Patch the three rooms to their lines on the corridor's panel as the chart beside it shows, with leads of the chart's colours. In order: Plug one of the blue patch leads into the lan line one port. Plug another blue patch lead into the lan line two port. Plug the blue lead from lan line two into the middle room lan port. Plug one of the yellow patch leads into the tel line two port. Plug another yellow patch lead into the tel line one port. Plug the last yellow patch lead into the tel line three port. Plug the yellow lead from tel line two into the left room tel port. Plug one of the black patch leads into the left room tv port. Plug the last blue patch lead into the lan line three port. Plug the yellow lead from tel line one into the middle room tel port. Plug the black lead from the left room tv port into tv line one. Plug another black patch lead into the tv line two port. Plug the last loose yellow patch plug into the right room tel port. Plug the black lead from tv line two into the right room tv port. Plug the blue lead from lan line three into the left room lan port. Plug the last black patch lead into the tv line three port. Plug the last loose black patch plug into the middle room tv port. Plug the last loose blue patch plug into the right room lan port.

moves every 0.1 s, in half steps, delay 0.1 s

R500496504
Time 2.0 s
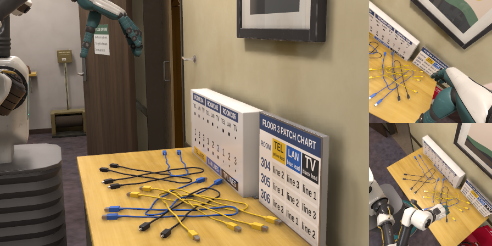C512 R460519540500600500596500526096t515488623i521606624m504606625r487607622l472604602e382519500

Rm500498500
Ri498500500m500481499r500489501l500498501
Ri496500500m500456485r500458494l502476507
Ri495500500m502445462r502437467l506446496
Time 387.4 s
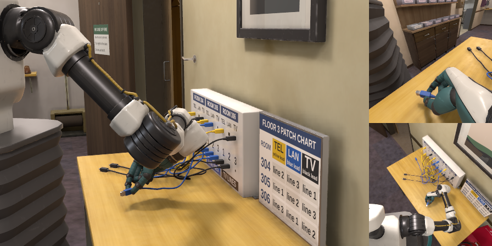C512 R462616587453576455431500573001t516535623i516558625m506545563r490543556l478542551e483565517

R505480530512498493500
R508488535520498487500
R510494543529498482500
R513496548531496478500
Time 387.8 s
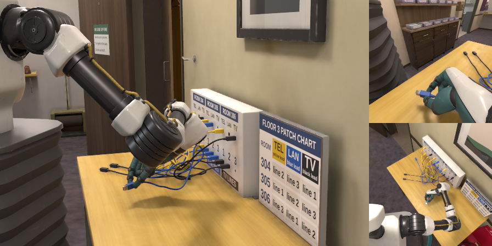C512 R464613592456581461431498572001t516535623i517558624m506545563r490543556l478542551e484565519

R515498554530494477500
R514498557529494478500
R513496560529494475500
R515496559530492472500
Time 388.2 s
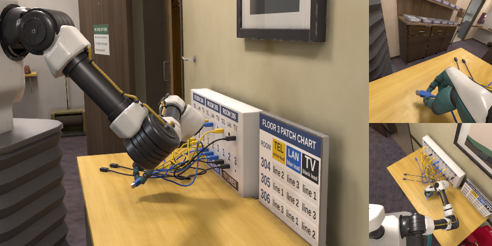C512 R468614605473594480427493568001t516535623i517558624m506545563r490543556l478542551e481569524

R513494560528490473500
R513494560526490474500
R513492563524490474500
R513492563523490472500
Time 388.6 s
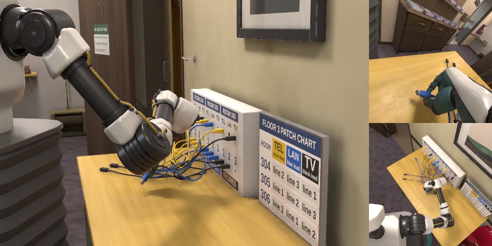C512 R471613617489599496422494563001t517535623i517558624m506545563r490543556l478542551e476573530

R511490564522488470500t502516494i502483493
R509488560520486471500t502514495i502485494
R508486563519484470500
R508486563519484467500
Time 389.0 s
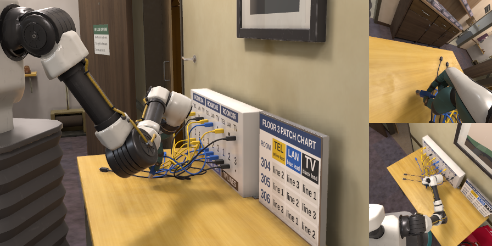C512 R475612630509599512417501555001t517535623i516558624m506545563r490543556l478542551e468579540

R507484561518484468500
R507482561516484469500t501516494i502483493
R505482561514484470500t501515495i502485494
R503480562513482468500t501516494i502483493
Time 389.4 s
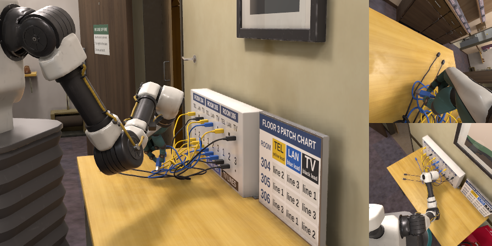C512 R478609644527593526412513546001t517535623i516558624m506545563r490543556l478542551e458581553

R502478560513482468500
R501476558512480467500t501514495i503485494
R501476558512480467500
R498474558511480468500
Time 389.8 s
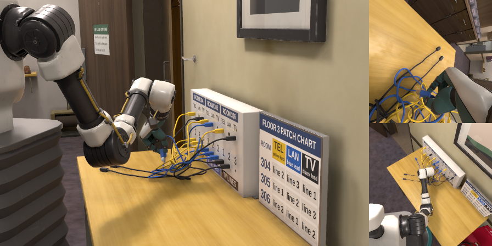C512 R479605657543582539412529536001t517535623i516558624m506545563r490543556l478542551e449580565

R497472556508480467500
R497470556508480467500
R495470553508480467500
R495470553506480468500t499515495
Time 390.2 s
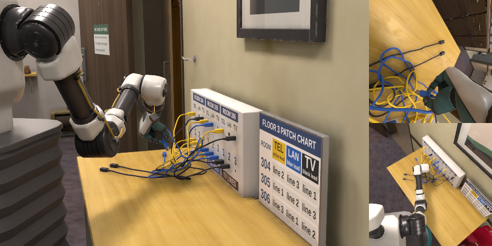C512 R480600669554568550416547526001t518535623i517558624m506545563r490543556l478542551e442577575

R494468551504480469500i502485495
R492466552505480471500
R491464550506480468500
R490466548503480467500
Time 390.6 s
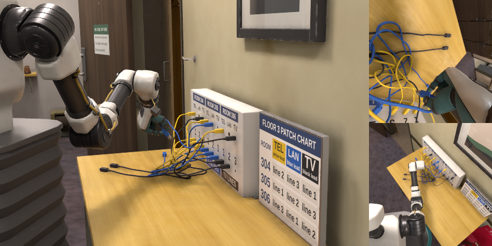C512 R479594681559553561425564517001t517535623i517558625m506545563r490543556l478542551e436573583

R491470539502482473500t500516495i502484494
R492476529502486477500
R493480523503488482500
R491478524501488483500t500519493i502481492
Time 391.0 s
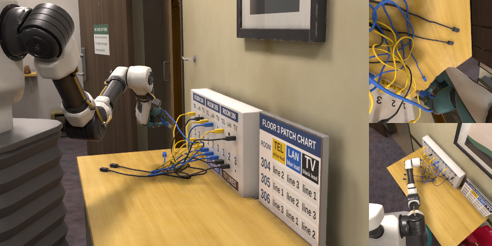C512 R478588690560540570437577510001t517536624i517558625m506545563r490543556l478542551e432569588

R489470532501484476500t500517494i502483493
R487468536501482471500
R490476525502488480500
hold
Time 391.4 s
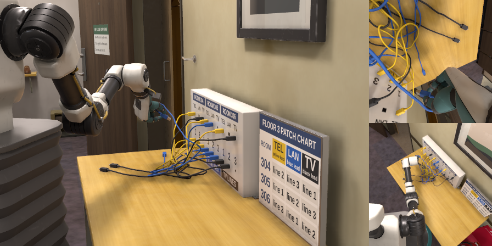C512 R477583696557530576449586504001t517536624i516558625m506545563r490543556l478542551e430565592

hold
hold
hold
hold
